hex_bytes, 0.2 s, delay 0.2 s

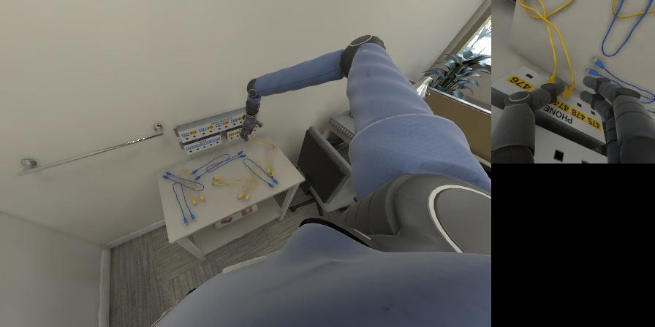R 13 748 851, -10 98 19, -55 10 -83, 29, tips 0 -27 177, 15 27 178, -15 24 178. Base. Head -27 51. Camera 911, 0 78 62, 100 0 0

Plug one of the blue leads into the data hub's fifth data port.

7F88767E7848886B01D6C8008008008008008008008008007FD8007FD800800
